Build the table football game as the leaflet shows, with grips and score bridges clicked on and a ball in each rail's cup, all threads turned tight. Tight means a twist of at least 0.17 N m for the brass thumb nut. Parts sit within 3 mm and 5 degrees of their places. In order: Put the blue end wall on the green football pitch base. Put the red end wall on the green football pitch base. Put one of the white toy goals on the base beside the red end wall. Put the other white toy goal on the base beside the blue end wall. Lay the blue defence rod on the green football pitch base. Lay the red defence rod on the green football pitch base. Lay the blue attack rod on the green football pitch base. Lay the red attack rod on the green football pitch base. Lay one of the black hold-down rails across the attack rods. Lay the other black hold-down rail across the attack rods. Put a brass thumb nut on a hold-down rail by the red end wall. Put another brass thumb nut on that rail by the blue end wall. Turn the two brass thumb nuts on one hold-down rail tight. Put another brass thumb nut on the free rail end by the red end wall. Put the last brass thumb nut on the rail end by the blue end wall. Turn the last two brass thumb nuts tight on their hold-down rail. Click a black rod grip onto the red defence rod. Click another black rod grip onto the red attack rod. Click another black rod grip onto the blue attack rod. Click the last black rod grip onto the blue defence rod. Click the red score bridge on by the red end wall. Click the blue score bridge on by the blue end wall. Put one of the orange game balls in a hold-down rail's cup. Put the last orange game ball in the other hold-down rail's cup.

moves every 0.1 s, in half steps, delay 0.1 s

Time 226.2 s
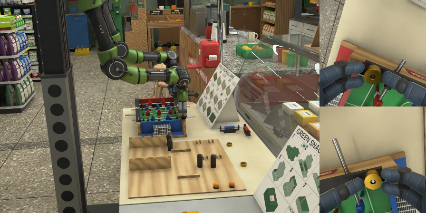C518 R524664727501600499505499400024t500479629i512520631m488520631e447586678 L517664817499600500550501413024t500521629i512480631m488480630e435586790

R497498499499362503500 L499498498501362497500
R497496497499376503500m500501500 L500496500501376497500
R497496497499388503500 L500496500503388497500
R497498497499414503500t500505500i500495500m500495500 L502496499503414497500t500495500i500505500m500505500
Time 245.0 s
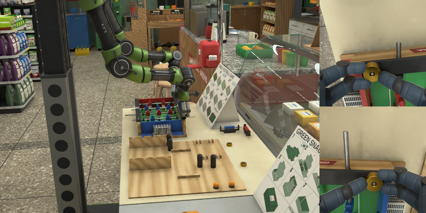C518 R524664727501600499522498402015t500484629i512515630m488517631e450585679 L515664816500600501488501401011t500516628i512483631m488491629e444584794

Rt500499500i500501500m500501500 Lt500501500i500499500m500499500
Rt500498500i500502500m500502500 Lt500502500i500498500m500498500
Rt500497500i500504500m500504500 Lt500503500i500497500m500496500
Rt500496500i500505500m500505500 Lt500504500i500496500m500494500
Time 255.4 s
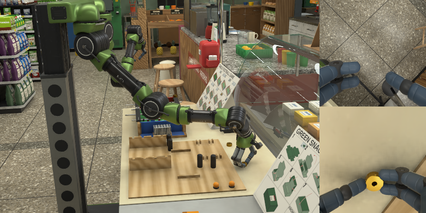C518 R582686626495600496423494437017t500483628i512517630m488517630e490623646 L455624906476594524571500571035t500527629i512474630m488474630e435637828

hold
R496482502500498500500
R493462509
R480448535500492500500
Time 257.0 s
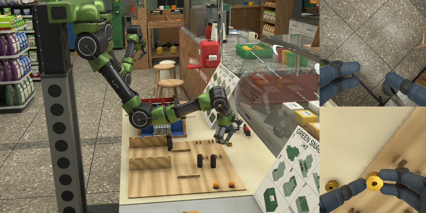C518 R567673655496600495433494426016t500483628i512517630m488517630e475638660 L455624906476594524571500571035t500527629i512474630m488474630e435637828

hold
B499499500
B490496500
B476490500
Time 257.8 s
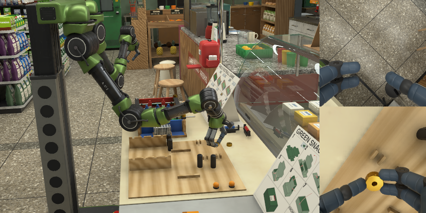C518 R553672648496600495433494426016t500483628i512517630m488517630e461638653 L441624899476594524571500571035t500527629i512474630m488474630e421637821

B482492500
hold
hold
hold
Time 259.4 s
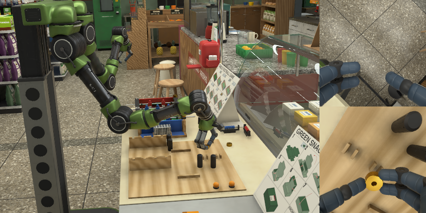C518 R545673644496600495433494426017t500483629i512517630m488516630e453638648 L432624894476594524571500571035t500527629i512474630m488474630e413637816

R490496517500498500500
R479494537500496500500
R465490565500492500500
R453486588500488500500
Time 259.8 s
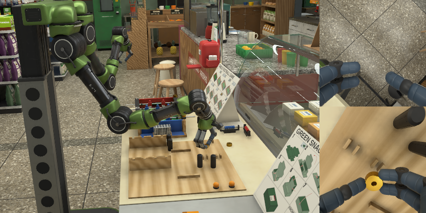C518 R543672646496600495434494425017t500483629i512516630m488516630e452639649 L433624894476594524571500571035t500527629i512474630m488474630e413637816

R443482610500486500500
R436480624500484500500
R433478631500482500500
R429478633503480501500
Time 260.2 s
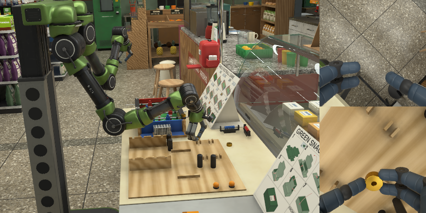C518 R534670665497600494440494420017t500483629i512516630m488516630e445643656 L432624894476594524571500571035t500527629i512474630m488474630e413637816

R429476633503480501500
R431476632501482502500
R432476634500482500500
R432476634501482502500
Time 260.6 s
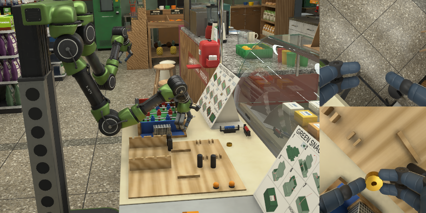C518 R522666689498600494450494414017t500483629i512516630m488516630e437646663 L432624894476594524571500571035t500527629i512474630m488474630e413637816

R430476635503482501500
R432476634503482501500
R431476632503482501500
R431476632502480499500
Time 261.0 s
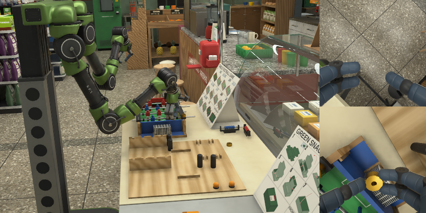C518 R509662713498600494460493408017t500483629i512516630m488516630e434647671 L432624894476594524571500571035t500527629i512474630m488474630e413637816

R430478635502480499500
R430480635500482500500
R430482635501482502500
R432482634503482501500t500506498
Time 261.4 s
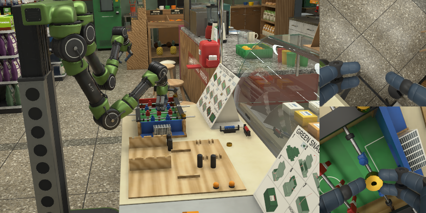C518 R497658738499600493471493404017t500483629i512516630m488516630e433645680 L432624894476594524571500571035t500527629i512474630m488474630e413637816

R432484634503480501500
R430484635502480499500
R430488635502480499500
R430490635503482501500
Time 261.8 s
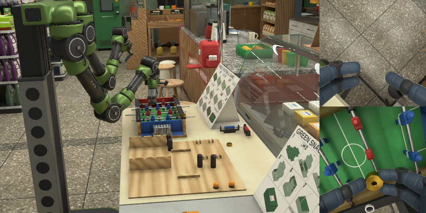C518 R484655762499600493483493402016t500483629i512517630m488516630e432641692 L433624894476594524571500571035t500527629i512474630m488474630e413637816

R430494635503482501500
R429496633503482501500
R433502627502480499500
R439506620502482499500
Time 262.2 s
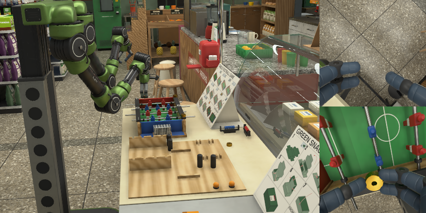C518 R472654787500600493494493400016t500483629i512517630m488516630e431635705 L432624894476594524571500571035t500527629i512474630m488474630e413637816

R447512604502484499500
R454516585502486499500
R467522560503490501500
R478522540503492501500
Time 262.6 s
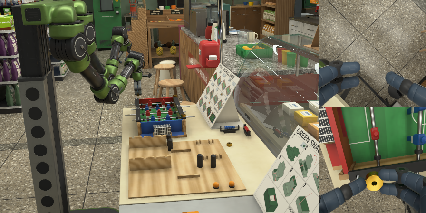C518 R461656807501600493505493400016t500483629i512517630m488516630e429627717 L432624894476594524571500571035t500527629i512474630m488474630e413637816

R489516520
hold
hold
hold
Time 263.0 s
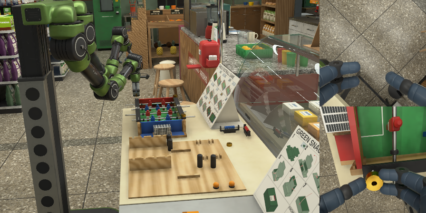C518 R459660812500600494509494401016t500483629i512517630m488516630e428624720 L433624894476594524571500571035t500527629i512474630m488474630e413637816

hold
hold
hold
R501496497
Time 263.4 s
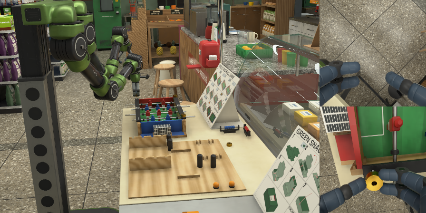C518 R459660812500600494509494401016t500483629i512517630m488516630e428624720 L432624894476594524571500571035t500527629i512474630m488474630e413637816

hold
hold
hold
hold
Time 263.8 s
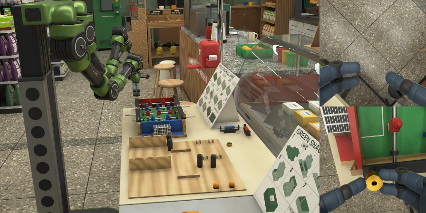C518 R459660812500600494509494401016t500483629i512517630m488516630e428624720 L432624894476594524571500571035t500527629i512474630m488474630e413637816

R497502497
R497504497
R497506497
R498506496
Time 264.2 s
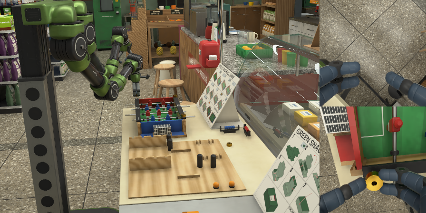C518 R459660812500600494509494401016t500483629i512517630m488516630e428624720 L432624894476594524571500571035t500527629i512474630m488474630e413637816

R498508496
R498510496
R497512497
R497510497
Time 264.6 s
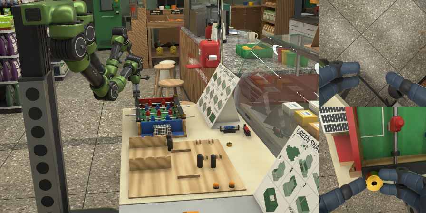C518 R459662812500600494509494401016t500483629i512517630m488516630e428625719 L432624894476594524571500571035t500527629i512474630m488474630e413637816

R497506497
R499502498
hold
hold
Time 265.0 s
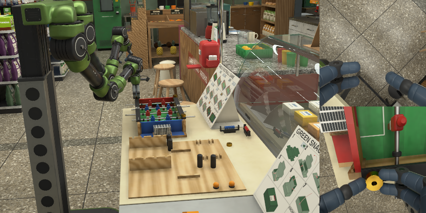C518 R459663812500600494509494401016t500483629i512517630m488516630e428625719 L432624894476594524571500571035t500527629i512474630m488474630e413637816

Rt500506497i500495497m500496499
hold
hold
hold
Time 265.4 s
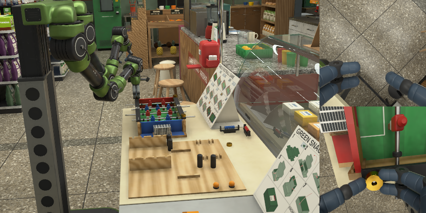C518 R459663812500600494509494401016t500483629i512517630m488516631e428625719 L432624894476594524571500571035t500527629i512474630m488474630e413637816

Rt500503499i500497499m500498500
Rt500499500i500501500m500501500
Rt500498500i500502500m500502500
Rt500497500i500503500m500503500
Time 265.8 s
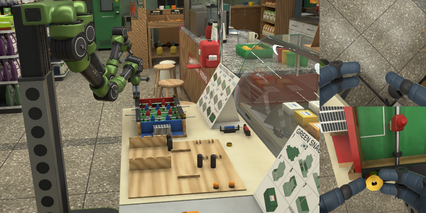C518 R459663812500600494509494401017t500482629i512517630m488517631e428625719 L432624894476594524571500571035t500527629i512474630m488474630e413637816

Rt500496500i500504500m500504500
Rt500495500i500504500m500505500
hold
Rt500498500i500502500
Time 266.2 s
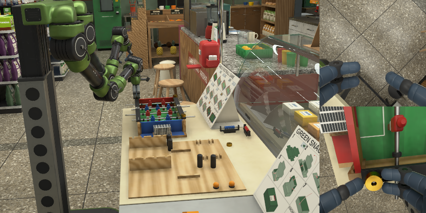C518 R459663812500600494509494401026t500478629i512521630m488521631e428625719 L433624894476594524571500571035t500527629i512474630m488474630e413637816

hold
hold
hold
hold
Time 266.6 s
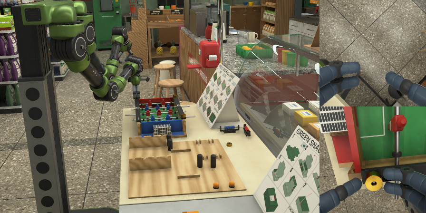C518 R459663812500600494509494401030t500476629i512523630m488523631e428625719 L432624894476594524571500571035t500527629i512474630m488474630e413637816

hold
R497486499
R498474496
R510466487499504498500
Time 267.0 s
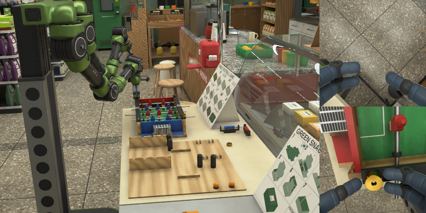C518 R459663812500600494509494401030t500476629i512523630m488523631e428625719 L432624894476594524571500571035t500527629i512474630m488474630e413637816

R521466473500506500500t500498500i500502500m500501499
R535470459500510500500
R542476447500510500500t500499500m500501500
R552480438500512500500
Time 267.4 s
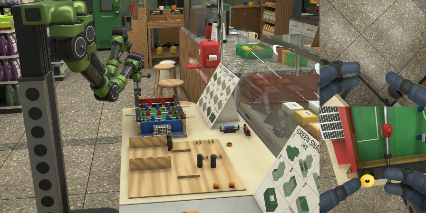C518 R462657808500600494505494400032t500475629i512524630m488524630e429626718 L432624894476594524571500571035t500527629i512474630m488474630e413637816

R558482432500512500500
R564484422500514500500
R570486415500514500500
R578490408500516500500
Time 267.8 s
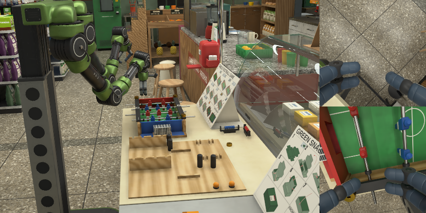C518 R473654797500600495498495400033t500474629i512525631m488524631e433629712 L433624894476594524571500571035t500527629i512474630m488474630e413637816

R585492400498518501500
R591494393497520499500
R597496386497522499500
R600500383499522498500
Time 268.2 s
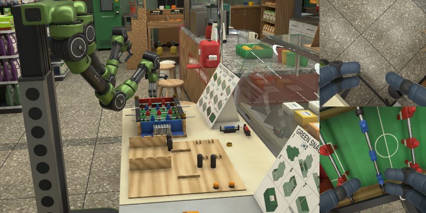C518 R488653780499600494487494401033t500474629i512525631m488524631e438633703 L433624894476594524571500571035t500527629i512474630m488474630e413637816

R601502380500522500500
R602504378500522500500
R602508378500524500500
R602512378500524500500
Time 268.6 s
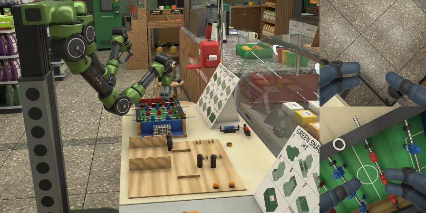C518 R507653759498600495473495404033t500474629i512525631m488524631e444635694 L432624894476594524571500571035t500527629i512474630m488474630e413637816

R600514378499524498500
R600514378499524498500
R600516378497526499500
R600520378497526499500
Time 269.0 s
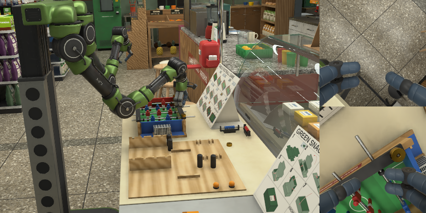C518 R525656738497600495459495409033t500474629i512525631m488524631e451635685 L433624894476594524571500571035t500527629i512474630m488474630e413637816

R600522378499524498500
R600524378499524498500
R600528378499526498500
R598530379499526498500
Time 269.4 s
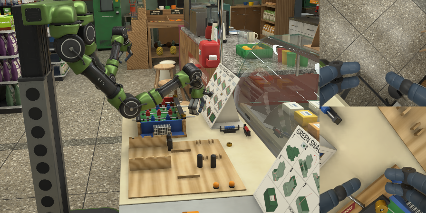C518 R544660716496600495446494416033t500474629i512525631m488524631e459631677 L433624894476594524571500571035t500527629i512474630m488474630e413637816

R597534382501526497500
R592538386501526497500
R587540393499524498500
R572542406499522498500
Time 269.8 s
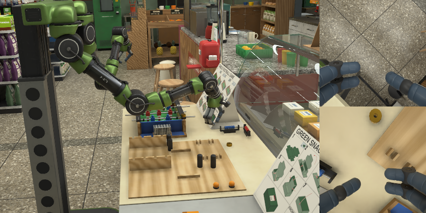C518 R562666696496600496433494426033t500474629i512525631m488524631e469625669 L433624894476594524571500571035t500527629i512474630m488474630e413637816

R560540422499518498500
R542536445499514498500
R526530465499510498500
R513520479
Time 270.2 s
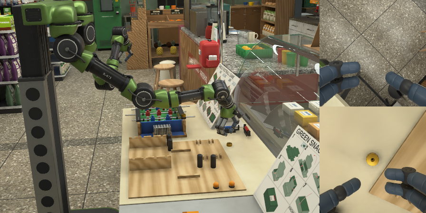C518 R574674681495600496424493435033t500474629i512525631m488524631e477616664 L433624894476594524571500571035t500527629i512474630m488474630e413637816

hold
hold
hold
hold
